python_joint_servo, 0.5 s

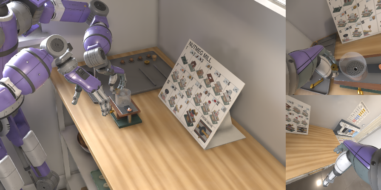R joints 89 50 -61 124 -122 96 -116, 457 -155 315, 0 0 -100, 100 0 0, 96, tips 15 -12 123, 21 106 124, 4 106 125, -13 107 122. L joints 73 60 -90 128 39 -108 142, 348 286 94, 1 -1 -100, -30 -95 0, 24, tips 15 -27 124, 24 -66 125, 6 -65 126, -10 -40 66. Torso joints 516. Base. Camera 1050 -1220 1120, -31 79 -54, 93 36 0
right.servo_j([1.555, 0.878, -1.065, 2.162, -2.137, 1.669, -2.032])
right.gripper.move(0.096)
right.move_thumb(0.015, -0.012, 0.123)
right.move_index(0.021, 0.106, 0.124)
right.move_middle(0.004, 0.106, 0.125)
right.move_ring(-0.013, 0.107, 0.122)
left.servo_j([1.274, 1.043, -1.576, 2.226, 0.680, -1.886, 2.478])
left.gripper.move(0.024)
left.move_thumb(0.015, -0.027, 0.124)
left.move_index(0.024, -0.066, 0.125)
left.move_middle(0.006, -0.065, 0.126)
left.move_ring(-0.010, -0.040, 0.066)
torso.move(0.516)
base.move(0.000, 0.000, 0.000)

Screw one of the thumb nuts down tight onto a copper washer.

right.servo_j([1.553, 0.878, -1.066, 2.162, -2.137, 1.667, -2.031])
left.servo_j([1.273, 1.030, -1.576, 2.215, 0.694, -1.903, 2.497])
left.gripper.move(0.006)
left.move_thumb(0.016, -0.037, 0.122)
left.move_index(0.022, -0.062, 0.124)
left.move_middle(0.006, -0.061, 0.123)
left.move_ring(-0.010, -0.040, 0.061)
